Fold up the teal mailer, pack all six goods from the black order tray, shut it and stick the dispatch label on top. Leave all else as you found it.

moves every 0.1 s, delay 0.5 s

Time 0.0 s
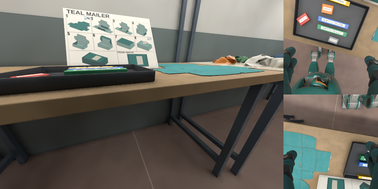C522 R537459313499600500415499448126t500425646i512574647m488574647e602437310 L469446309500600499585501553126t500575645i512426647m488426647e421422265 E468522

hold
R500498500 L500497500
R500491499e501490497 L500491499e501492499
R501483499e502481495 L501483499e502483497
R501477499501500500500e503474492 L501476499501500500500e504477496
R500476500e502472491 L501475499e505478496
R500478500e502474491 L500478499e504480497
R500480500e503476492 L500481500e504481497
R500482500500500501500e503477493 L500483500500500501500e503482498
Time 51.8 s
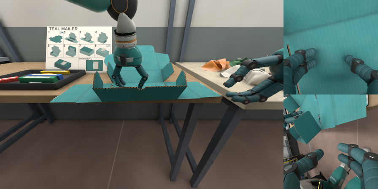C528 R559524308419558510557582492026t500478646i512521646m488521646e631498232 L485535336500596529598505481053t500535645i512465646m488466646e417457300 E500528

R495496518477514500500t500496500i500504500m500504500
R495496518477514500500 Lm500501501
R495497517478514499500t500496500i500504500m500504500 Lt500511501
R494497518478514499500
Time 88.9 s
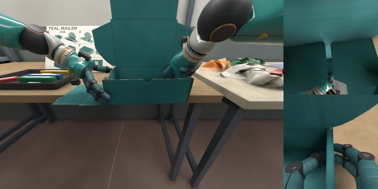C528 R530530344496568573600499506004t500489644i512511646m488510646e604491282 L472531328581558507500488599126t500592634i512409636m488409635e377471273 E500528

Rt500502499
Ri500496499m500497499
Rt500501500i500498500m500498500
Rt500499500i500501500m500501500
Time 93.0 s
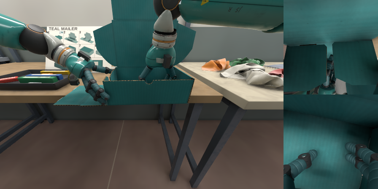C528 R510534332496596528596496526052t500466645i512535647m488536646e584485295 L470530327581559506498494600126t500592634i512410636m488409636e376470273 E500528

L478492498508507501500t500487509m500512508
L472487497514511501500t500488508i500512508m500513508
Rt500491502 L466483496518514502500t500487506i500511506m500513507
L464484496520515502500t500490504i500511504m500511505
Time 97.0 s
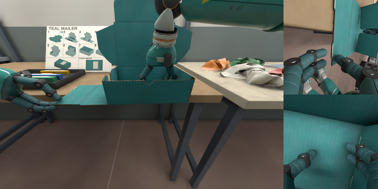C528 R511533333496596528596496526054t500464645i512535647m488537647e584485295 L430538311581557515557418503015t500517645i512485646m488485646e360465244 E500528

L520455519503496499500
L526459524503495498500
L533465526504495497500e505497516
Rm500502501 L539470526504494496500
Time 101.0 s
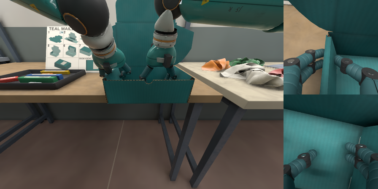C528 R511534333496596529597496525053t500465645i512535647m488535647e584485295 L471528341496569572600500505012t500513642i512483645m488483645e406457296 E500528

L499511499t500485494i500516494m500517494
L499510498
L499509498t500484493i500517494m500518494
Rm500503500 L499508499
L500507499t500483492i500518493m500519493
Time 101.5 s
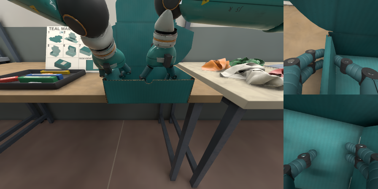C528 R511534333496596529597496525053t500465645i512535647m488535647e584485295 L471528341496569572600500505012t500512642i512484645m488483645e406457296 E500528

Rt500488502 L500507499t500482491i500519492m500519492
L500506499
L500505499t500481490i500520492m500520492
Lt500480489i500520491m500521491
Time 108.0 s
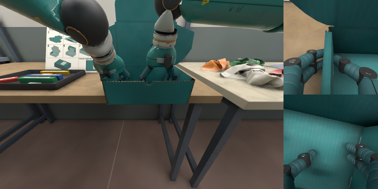C528 R511534333496596528597496526054t500465645i512535647m488536647e584485295 L470532342499571570600500502007t500511643i512486645m488486645e405459295 E500528

L500496501500500495500t500477487i500517493m500521490
Rm500500501
L500497501500500497500
hold
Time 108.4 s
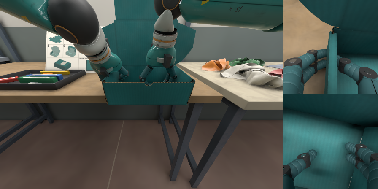C528 R511534333497596528597496525054t500465645i512535647m488536646e584485295 L470531342505571571600491501007t500511643i512487645m488486645e401459293 E500528

Rm500500501
hold
hold
Rt500489502 L501501501501500502500t500481490i500511496m500516493
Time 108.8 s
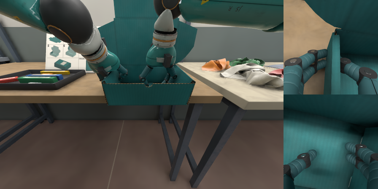C528 R511534333497596529597496525054t500464645i512535647m488536646e584485295 L470531342509570571599486501007t500511644i512488644m488486645e398460291 E500528

Rm500499501 L502505501502499505500t500487493i500506498m500512495
L502507501502499507500t500491496i500504499m500509497
Rt500489502 L502508500502500507500t500493497i500503499m500507497
L502510499502500507500t500495498i500502499m500506498e513504507
L502512499502499506500t500496498i500502499m500505498e516505508
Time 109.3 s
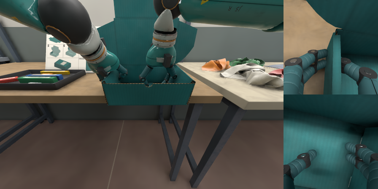C528 R511534333497596529597495525054t500464645i512535647m488536646e584485295 L470531342509570571599486501007t500511644i512488645m488486645e398460292 E500528

L501513499t500497499i500503499m500503500
L501513499503498503500t500497499i500502499
Lt500498499m500502500
Lt500497499i500503499m500503499
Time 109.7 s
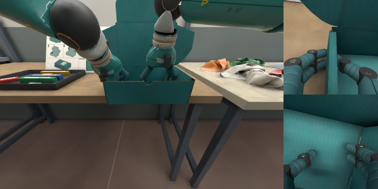C528 R511534333497596529597496525053t500465645i512535647m488536647e584485295 L471532342503568573600496500009t500512644i512486646m488486645e403461294 E500528

R500511498 Li500502499
R501500498499500498500m500498500 Lt500499500i500501500m500501500
R501487498499501498500m500498499 L502511498503498503500t500501500i500499500m500499500
R501469501500502498500 L502502497501497503500t500502500i500498500m500498500
R503455502500503499500t500506499i500495499m500495499 L500490496498497503500t500500499i500499500m500499500
R512457498502506501500t500521496i500487497m500488498 L499479491494498502500t500501500i500498500m500498500
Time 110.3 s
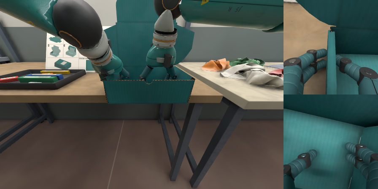C528 R511534333497596529597496525053t500465645i512535647m488536647e584485295 L471532343502569572600497499010t500513644i512486646m488486646e403459295 E500528

R523464494503508502500t500525494i500484496m500486497 L497473483488499502500t500505500i500495500m500495500
R534477491504510503500t500530491i500479495m500481495 L496468476481499501500t500514501i500488501m500488501
R539488491506512504500i500487497m500488497 L497465472477500501500t500506501i500496501m500496501
R534496492505510503500t500507499i500496500m500497500 L498470475480500500500t500511501i500490501m500490501e495471490
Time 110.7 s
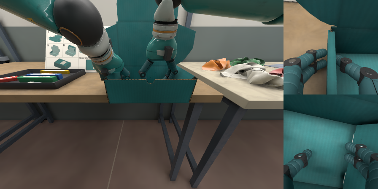C528 R511524332499596528597494524062t500454647i512535647m488533646e583478297 L471531341501571571600498500013t500514644i512485646m488485646e404457294 E500528

R525497494503507502500t500490505i500510503m500510503 L498478481485500500500t500508500i500493500m500493500
R512499497t500480507i500517504m500516504 L498490490491500500500
R503501499500501500500t500482505m500514503 L499498497t500504500
Ri500509502m500509502
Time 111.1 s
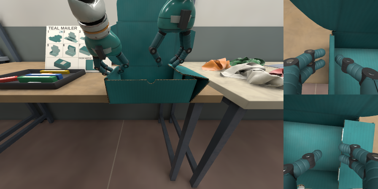C528 R520511330499595532599497513023t500479642i512520643m488519643e591474294 L470520335499582557600500501022t500519645i512480646m488480646e402448292 E500528

Lm500499500
hold
hold
hold
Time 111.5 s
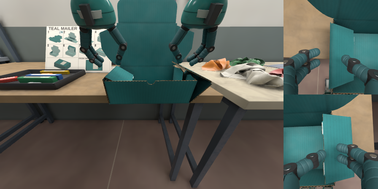C528 R532509328500593537600500502031t500476644i512524645m488524645e602473288 L470510326500593538600500501043t500531645i512470647m488471647e400439289 E500528

L500501499
hold
hold
hold
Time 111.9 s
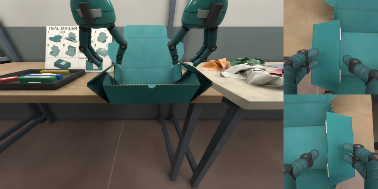C528 R532509328500593538600500501044t500468645i512530647m488530647e602473288 L470510326500593537600500501045t500531645i512470646m488470647e400439289 E500528

R511493502 L511492501
R522487505499502501500 L524485502499502501500t500503500i500497500m500497500
R523488507495509506500 L538491504497506503500
R519493508490516509500i500499500m500499500 L547503507494510504500t500504500i500496500m500496500
R515496508488520510500t500501500i500500499m500499500 L548515509493511504500t500504500i500496500m500496500
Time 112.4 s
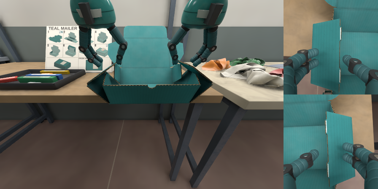C528 R532509328500593538600500501045t500468645i512530647m488530647e602473288 L470510325500593537600500501045t500531645i512470646m488470647e400439289 E500528

R511498507488521511500i500500499m500499500 L541525508494510503500i500497500m500497500e543514515
R510499507488521512500i500501500m500501500 L526538505497507502500e529521511
R510499507488520511500i500500501m500499500 L510547501e515526508
R509500507488520511500m500499500 L501547500e505525505
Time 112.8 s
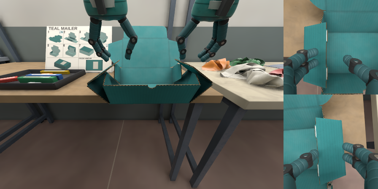C528 R538505330498594535600503496045t500468645i512530647m488530647e607470285 L479506327499593536600502497048t500533645i512468646m488468647e408438293 E500528

R509499507488521511500i500499500m500499500 L500539500
R510499507488521511500 L500530500
R510500506488520511500i500499500 L500523499
R510500506488520511500t500501500 L500513500
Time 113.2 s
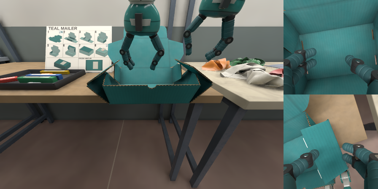C528 R544504333488598516590517460044t500469645i512530646m488530647e609471283 L497520330499596527598506482055t500537645i512465646m488465646e427447300 E500528

R510501507488520511500 Lt500501501
R510501508488520511500
R509500508488521511500i500499500 Lm500502501
R509500507488521511500 L497512500499500501500t500503501
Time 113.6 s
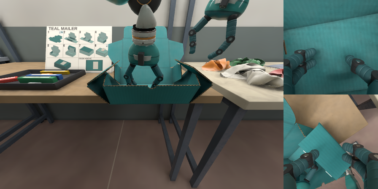C528 R548503335475597503569521431043t500469645i512529647m488529647e610473281 L497535330500596528598506482055t500536645i512465646m488464646e429455301 E500528

R510500507488520512500 Lt500503502m500503502
R510501507488520512500 Lt500503502m500503502
R509501508488521511500i500499500 Lt500503502m500503502
R506503512487521510500t500501500m500499500 Lt500504501
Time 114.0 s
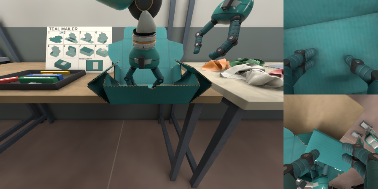C528 R552503338460592497545516412042t500470645i512529647m488529647e612475280 L498535330500596528598505482054t500535645i512465646m488463646e429455302 E500528

R503506516487520510500 Lt500504501m500503501
R498510521486520509500
R494512525486520509500 Lt500504501m500503501
R491514528486520508500
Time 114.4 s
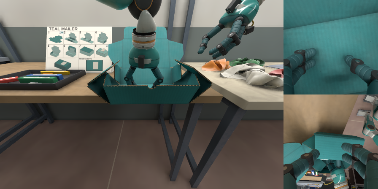C528 R556503341442581496510502401041t500470645i512528647m488529647e615478276 L497535330500596528598505482054t500535645i512465646m488463646e429455302 E500528

R491515530486520508500
R490515530486520507500 Lt500504501m500503501
R491515528486519507500
R493511523489515506500 Lt500505501
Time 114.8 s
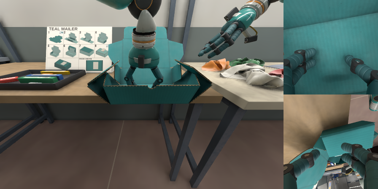C528 R556505348429571499480480404040t500471645i512528647m488528647e612481278 L497535330500596528598505482054t500536645i512465646m488464646e429455302 E500528

R493509517493511504500 Lm500503501
R484505509497506502500
R473502503499502500500
R466501501
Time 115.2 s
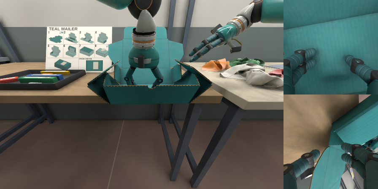C528 R552511361422562507458456421040t500471645i512528647m488528647e604485284 L497535330500596528598505482055t500536645i512465646m488464646e429455302 E500528

R464499499500499500500
R471494488501495501500
R482488477504490501500
R493488468509485501500 L499513499
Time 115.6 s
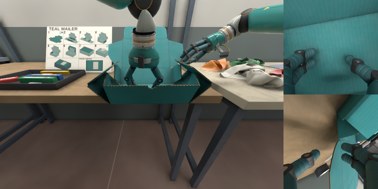C528 R547514366420559511451446432040t500471645i512528647m488528647e601486286 L497535330500596528598505482055t500536645i512465646m488464647e429455302 E500528

R498492466515482501500t500500501i500502500m500501500
R499498472520481500500t500502500
R499503482522482500500t500501500i500503500m500503500
R499506490522482499500 Lt500506501
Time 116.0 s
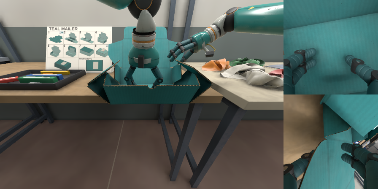C528 R532512362419559508454447429040t500471645i512528647m488528647e600488286 L497535330500596528598505482055t500537645i512465646m488465646e429455302 E500528

R499506495522482499500t500499500i500503500m500503500 Lt500506502
R499506496522483499500 Lm500504501
R499507496521484498500t500498500i500504500m500502500 Lt500507502
R499506497517486498500m500502500
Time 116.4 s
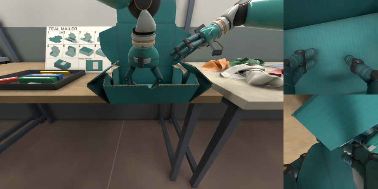C528 R532509350418557504470464412044t500468646i512529647m488529647e606490280 L497535331500596528598505483054t500536645i512465646m488464647e428455302 E500528

R497504498512489499500e497507500
R496503499507494499500t500500499i500502500
hold
R499500501
